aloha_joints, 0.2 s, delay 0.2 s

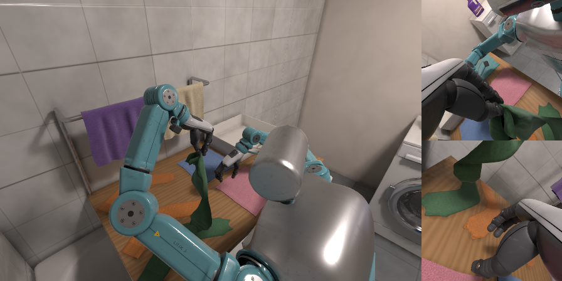R joints 85 60 -48 127 98 -67 -6, 464 -143 122, 6 16 -99, 34 92 17, 55, tips 15 12 124, 21 82 125, 4 82 125. L joints 135 21 -59 75 134 -102 -27, 422 56 386, 0 0 -100, 30 95 -1, 0, tips 14 -38 125, 21 -49 125, 4 -49 125. Torso joints 135. Base. Camera 30 456 762, 57 -64 -51, -75 -66 -1
[2.364, 0.364, -1.029, 1.305, 2.332, -1.777, -0.465, 0.00, 0.014, -0.038, 0.125, 0.021, -0.049, 0.125, 0.004, -0.049, 0.125, 1.475, 1.041, -0.843, 2.211, 1.717, -1.177, -0.102, 0.57, 0.015, 0.012, 0.124, 0.021, 0.082, 0.125, 0.004, 0.082, 0.125, 0.135, 0.000, 0.000, 0.000]

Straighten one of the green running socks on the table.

[2.428, 0.222, -1.017, 1.114, 2.344, -1.848, -0.543, 0.00, 0.016, -0.050, 0.121, 0.021, -0.041, 0.122, 0.005, -0.047, 0.124, 1.474, 1.042, -0.843, 2.211, 1.718, -1.176, -0.103, 0.58, 0.015, 0.011, 0.124, 0.021, 0.082, 0.125, 0.004, 0.082, 0.125, 0.136, 0.000, 0.000, 0.000]
